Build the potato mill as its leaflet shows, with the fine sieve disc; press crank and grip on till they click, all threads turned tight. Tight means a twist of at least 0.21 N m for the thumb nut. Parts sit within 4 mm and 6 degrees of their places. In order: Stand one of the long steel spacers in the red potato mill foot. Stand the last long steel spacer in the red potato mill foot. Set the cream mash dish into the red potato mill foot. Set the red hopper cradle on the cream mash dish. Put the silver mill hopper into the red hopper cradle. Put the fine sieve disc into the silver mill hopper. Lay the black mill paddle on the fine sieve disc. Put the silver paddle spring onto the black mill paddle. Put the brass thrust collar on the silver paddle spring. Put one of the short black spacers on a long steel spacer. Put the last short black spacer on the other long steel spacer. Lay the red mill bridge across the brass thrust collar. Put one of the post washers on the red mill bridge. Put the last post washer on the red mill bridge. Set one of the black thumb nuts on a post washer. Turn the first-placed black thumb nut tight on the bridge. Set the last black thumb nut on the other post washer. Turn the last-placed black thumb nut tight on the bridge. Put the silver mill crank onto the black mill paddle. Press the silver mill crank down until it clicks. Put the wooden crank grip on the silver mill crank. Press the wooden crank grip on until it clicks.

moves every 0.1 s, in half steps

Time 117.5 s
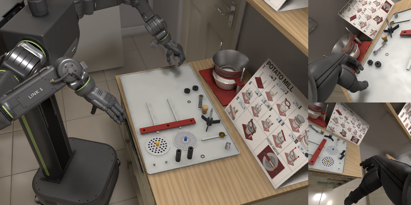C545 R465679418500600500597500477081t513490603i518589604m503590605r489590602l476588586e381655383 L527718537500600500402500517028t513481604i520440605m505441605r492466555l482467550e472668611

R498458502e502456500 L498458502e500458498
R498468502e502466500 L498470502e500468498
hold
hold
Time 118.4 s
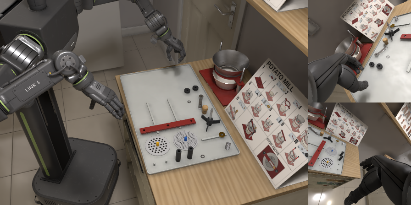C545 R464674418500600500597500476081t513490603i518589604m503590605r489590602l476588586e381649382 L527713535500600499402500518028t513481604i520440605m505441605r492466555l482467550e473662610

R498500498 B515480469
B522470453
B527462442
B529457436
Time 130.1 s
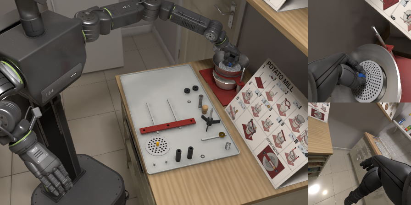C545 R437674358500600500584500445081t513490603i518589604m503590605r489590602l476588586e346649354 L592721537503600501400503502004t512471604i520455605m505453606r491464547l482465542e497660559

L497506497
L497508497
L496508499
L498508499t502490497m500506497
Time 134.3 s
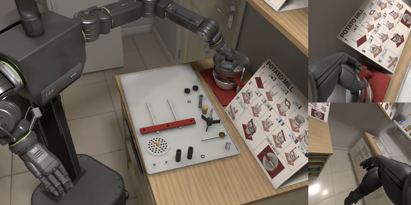C545 R437674358500600500584500445081t513490603i518589604m503590605r489590602l476588586e346649354 L579707508502600500402502520026t513480605i520442606m506441605r492466553l482467549e496658561

L445512383499522502500r500500502l500500501e524502473
L445522383499522502500e525502470
L449534386499520502500
L449544390499518502500
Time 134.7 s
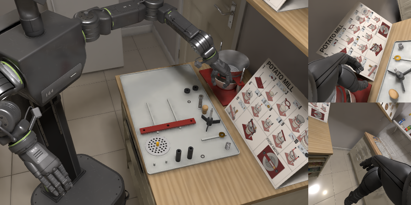C545 R437674358500600500584500445081t513490603i518589604m503590605r489590602l476588586e346649354 L569712487501600500405501532026t513480605i520442606m506441605r492466555l482467550e500658556

L455554402499516502500r500501501
L459562416499514502500
L470560442
L482552466
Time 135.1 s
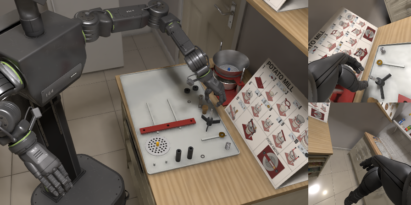C545 R437674358500600500584500445081t513490603i518589604m503590605r489590602l476588586e346649354 L562722473500600501408500539026t513480605i520442606m506441605r492467556l482467550e505662548

L491532487500502500500
L497514497
hold
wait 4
L499498504
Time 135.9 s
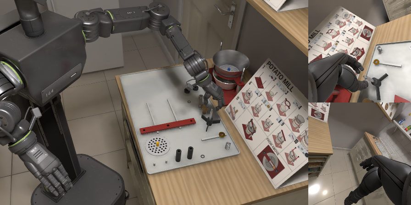C545 R437674358500600500584500445081t513490603i518589604m503590605r489590602l476588586e346649354 L562725472500600501408500540026t513480605i520442606m506441605r492467556l482467550e505664546

hold
hold
hold
L498516499t500502500i500497500m500498500
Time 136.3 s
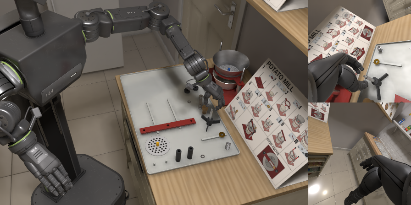C545 R437674358500600500584500445081t513490603i518589604m503590605r489590602l476588586e346649354 L562726472500600501408500540026t513480605i520442606m506441605r492467556l482467550e505664547

L498536499t500504500i500496500m500496500
L498552499
L499560502
L500562500498500499500e504518485
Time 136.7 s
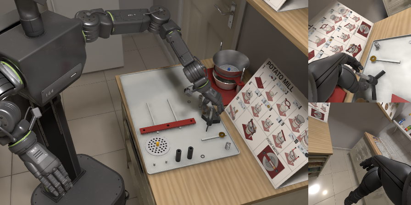C545 R437674358500600500584500445081t513490603i518589604m503590605r489590602l476588586e346649354 L562734472500600501408500540034t513484605i520438606m506437606r492467556l482467550e506667545

L498560501
L498548501
L498534501
L498518499
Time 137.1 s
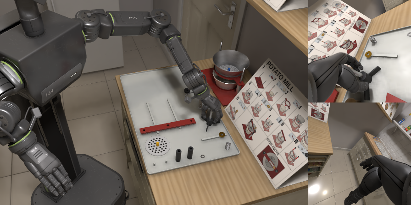C545 R437674358500600500584500445081t513490603i518589604m503590605r489590602l476588586e346649354 L562743472500600500408500540034t513484605i520438606m506437606r492467556l482467550e506670542

hold
hold
hold
L498500501t500496500i500504500m500503500
Lt500494500i500507500m500509500
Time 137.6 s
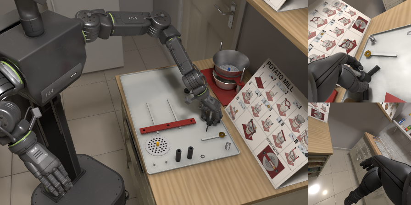C545 R437674358500600500584500445081t513490603i518589604m503590605r489590602l476588586e346649354 L562744472500600500408500540031t513482605i520440606m506439606r492467556l482467550e506671542

Lt500494500m500506500
Lt500495500i500507500m500506500
Lt500496500m500504500
Lt500496500
Lt500496499i500503499m500502499
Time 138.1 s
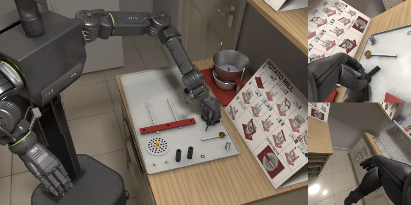C545 R437674358500600500584500445081t513490603i518589604m503590605r489590602l476588586e346649354 L562744472500600500408500540019t513478605i520446606m506446606r492467556l482467550e506671542

Lt501489497i499506498m499505498r500500498l500500498
Lt502482494i499509497m499508496l501500498
Lr500500497
Lt502482494i498511496m500509496l501500498
L498496501r500500498
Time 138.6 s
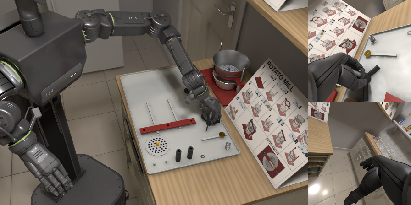C545 R437674358500600500584500445081t513490603i518589604m503590605r489590602l476588586e346649354 L562744472500600500408500540016t513476604i520447606m505446605r492467553l483467548e506671542

L498478501r500500498l500500498
L499456502500498500500r500500498l500500498
L502426507500494500500
L504402514500490500500r500500498l500499498
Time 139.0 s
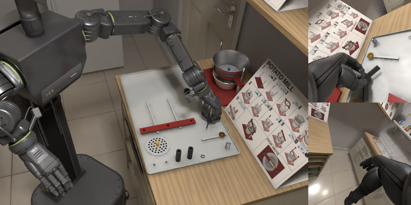C545 R437674358500600500584500445081t513490603i518589604m503590605r489590602l476588586e346649354 L562738472500600500408500539016t513476604i520448605m505447605r492467551l482467545e506668544

L509388527500484500500
L514386539500480500500
L522390556500476500500t501482494i499510497r500499498l500499499
L527398568500474500500e486464529
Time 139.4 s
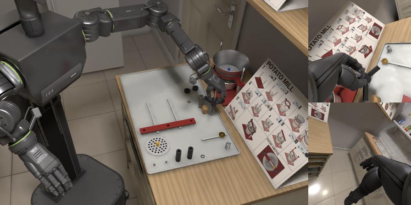C545 R437674358500600500584500445081t513490603i518589604m503590605r489590602l476588586e346649354 L565718478501600500404501528016t513476604i520448605m505447605r492467549l482466544e504662550

L532410579499472502500e484468529
L536420589500470500500e484472527
L541434599502470501500t502482494r500499499l500499499
L544446604502468501500
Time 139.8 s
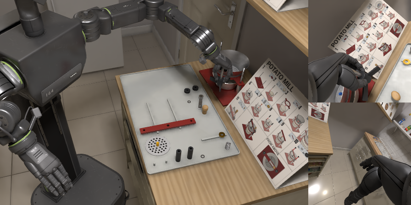C545 R437674358500600500584500445081t513490603i518589604m503590605r489590602l476588586e346649354 L572703494500600500400500510016t512476604i521448606m505447605r492466548l482465543e500657555

L545460608500468500500
L546474610500470500500
L547490615501470498500r499499500
L547506615502472499500
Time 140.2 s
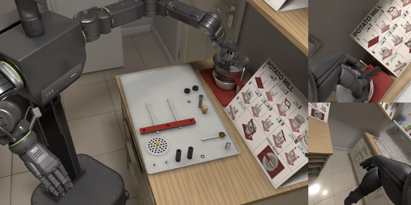C545 R437674358500600500584500445081t513490603i518589604m503590605r489590602l476588586e346649354 L581698513499600499400499491016t512476604i521448606m505447605r492465547l482465543e498656559

L544526610502474499500
L541546601501476498500
L533568584501478498500
L524580563501482498500
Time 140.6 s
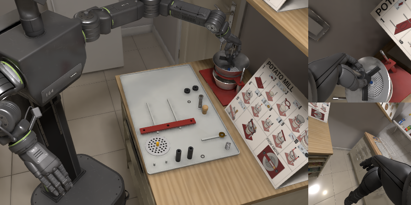C545 R437674358500600500584500445081t513490603i518589604m503590605r489590602l476588586e346649354 L589705532500600499403500475016t512476604i521448606m505447605r491464547l482464542e498657559

L515576537502488499500
L505560518
L500534506
hold
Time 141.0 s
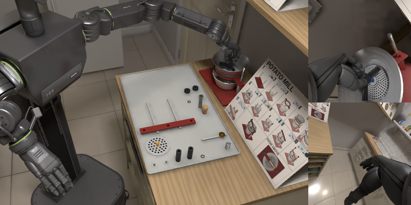C545 R437674358500600500584500445081t513490603i518589604m503590605r489590602l476588586e346649354 L592717537500600500405500470016t512476604i521448606m505447605r491464547l482464542e499660557

L496502499500500500500t503482494i497510497
hold
hold
hold
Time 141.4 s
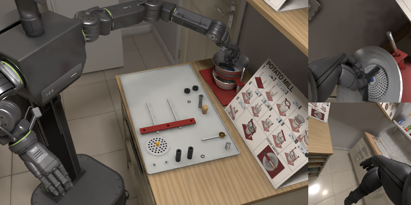C545 R437674358500600500584500445081t513490603i518589604m503590605r489590602l476588586e346649354 L591718537500600500405500470016t513476604i520447606m505447605r491464547l482464542e499661557

hold
hold
L497496497
hold
hold
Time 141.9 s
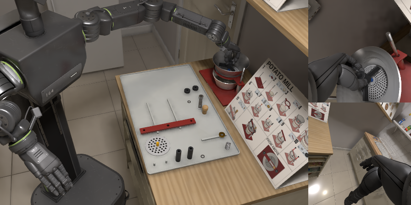C545 R437674358500600500584500445081t513490603i518589604m503590605r489590602l476588586e346649354 L591717537500600500405500470016t513476604i520447606m505447605r491464547l482464542e499661557

L498498499
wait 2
L498498501499500498500
L498500501497502495500
L498502501497504495500
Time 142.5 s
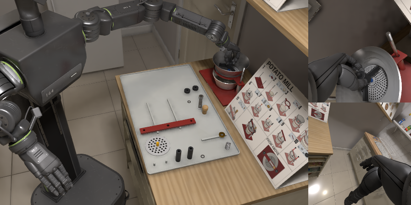C545 R437674358500600500584500445081t513490603i518589604m503590605r489590602l476588586e346649354 L592718537501600499404501471016t513476604i520447606m505447605r491464547l482464542e499661557

L498506501
L498508501
L498510499
L498510499
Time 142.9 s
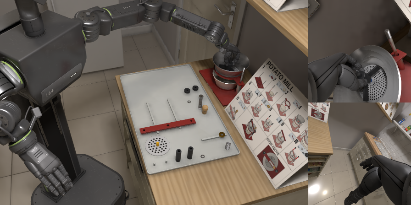C545 R437674358500600500584500445081t513490603i518589604m503590605r489590602l476588586e346649354 L592720537502600499404502472016t513476604i520447606m505447605r491464547l482464542e498661557

L498512499
L498512501e501496496
L498510501
L498510499t501482494i499511496m500508497
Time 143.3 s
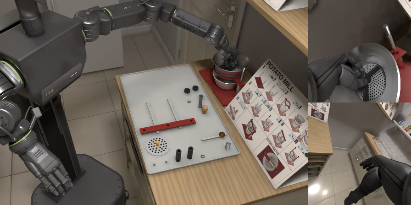C545 R437674358500600500584500445081t513490603i518589604m503590605r489590602l476588586e346649354 L592722537502600499404502472016t513476604i520447606m505447605r491464547l482464542e499661557

L498510499
L498508499
hold
hold
Lt501486496i498508497m499506498
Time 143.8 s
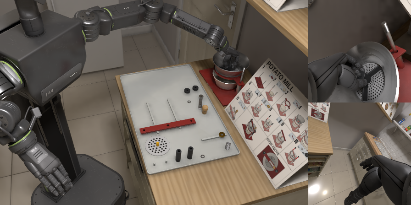C545 R437674358500600500584500445081t513490603i518589604m503590605r489590602l476588586e346649354 L592724537502600499404502472016t512476604i521448606m506446605r491464547l482464542e499661556

L498498499t500495499i499503499m500502499
Lt500501500i500499500m500499500
L498494499t500501500i500499500
L498476499t500502500i500498500m500498500
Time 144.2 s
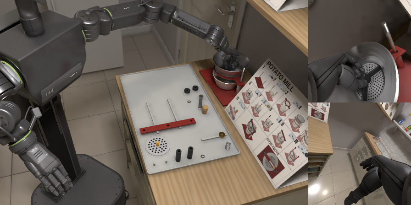C545 R437674358500600500584500445081t513490603i518589604m503590605r489590602l476588586e346649354 L592723537502600499404502472020t512478604i521446606m506445605r491464547l482464542e499661556

L499450498t500502500i500498500m500498500
L504420487500502500500t501505500i500493500m500495500r500501501l500501501
L510400472500506500500t501506500i500492500m500493500r500502503l501502502
L518400443500510500500t501504500r500501505l500501503
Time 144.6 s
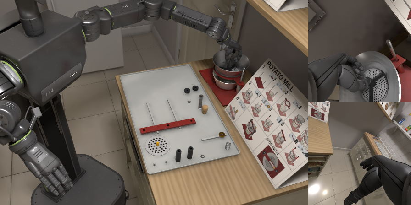C545 R437674358500600500584500445081t513490603i518589604m503590605r489590602l476588586e346649354 L593711535502600499404502473029t512482605i521440606m506440605r491465548l482466543e499659557

L523414417500512500500t500502500i499497500l501502503
L522442392500514500500r500500502l500501504
L517468378500514500500r500500502l500500503
L509494372502516501500l500500503e537494435
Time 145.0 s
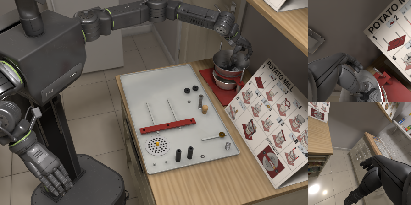C545 R437674358500600500584500445081t513490603i518589604m503590605r489590602l476588586e346649354 L597700517502600499402501481034t513484604i520438606m506437605r491466552l482467548e505657548

L500508371502516501500r500500502
L492520373500516500500r500500502
L485528373500518500500
L480536376500518500500
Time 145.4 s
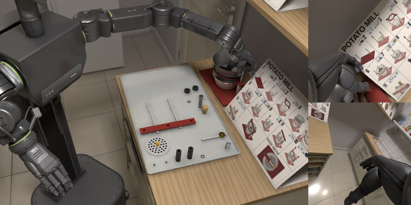C545 R437674358500600500584500445081t513490603i518589604m503590605r489590602l476588586e346649354 L596703493501600499400501491034t513484604i520438606m506437605r491466555l482467550e510657537

L475542379500518500500r500500501
L471546382500518500500
L464550384499518502500e512520441
L461554387499516502500e511520437
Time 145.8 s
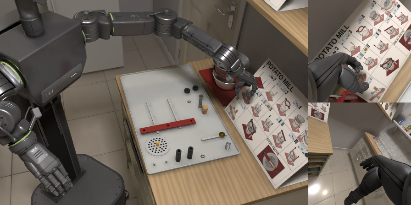C545 R437674358500600500584500445081t513490603i518589604m503590605r489590602l476588586e346649354 L591711471501600500400501503034t513484605i520438606m506437605r491466555l482467550e513661526

L458556391500516500500e509522436
L455560394500514500500e505524437
L452564397500514500500
L451568406500512500500
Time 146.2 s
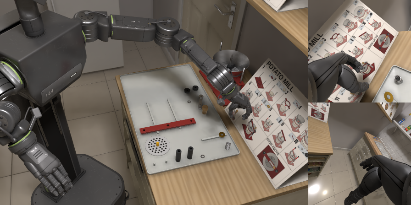C545 R437674358500600500584500445081t513490603i518589604m503590605r489590602l476588586e346649354 L583722452500600500401500512034t513484604i520438606m506437605r491466555l482467550e514665515

L455570417500510500500
L465564440
L477552464
L488530484498502499500
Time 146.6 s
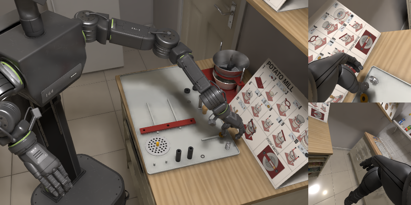C545 R437674358500600500584500445081t513490603i518589604m503590605r489590602l476588586e346649354 L576734439500600501401500516034t513484605i520438606m506437605r491466555l482467550e513672506

hold
hold
hold
hold
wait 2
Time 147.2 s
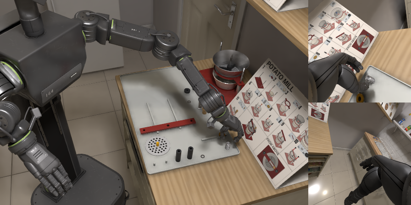C545 R437674358500600500584500445081t513490603i518589604m503590605r489590602l476588586e346649354 L576736439500600500401500517034t513484605i520438606m506437605r491466555l482467550e513673505

L499498504
L500498506
hold
hold
hold
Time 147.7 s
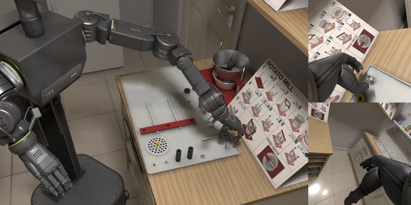C545 R437674358500600500584500445081t513490603i518589604m503590605r489590602l476588586e346649354 L576736439500600500401500517034t513484605i520438606m506437605r491466555l482467550e513673506

L498512501t500499500i500501500m499501500
L500524500
L500534500
L499536502m500501500
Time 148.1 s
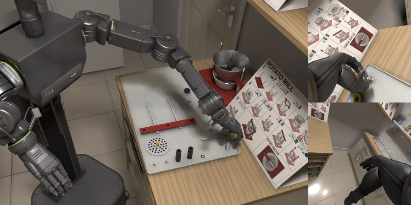C545 R437674358500600500584500445081t513490603i518589604m503590605r489590602l476588586e346649354 L576740439500600500401500517033t513483605i520438606m505438605r491466555l482467550e512674504

L498532501
L498524501
L498512501
hold
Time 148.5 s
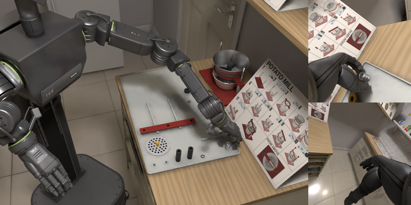C545 R437674358500600500584500445081t513490603i518589604m503590605r489590602l476588586e346649354 L576745439500600500401500517032t513483605i520439606m505438605r491466555l482467550e511677503

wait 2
L499500502t500494500i500507500m500506500
L499502502500498500500t500489500i500511500m500511500
Lt500496499i500503499m500502499
Lt501491498i500505498m500504498r500500498l501500499
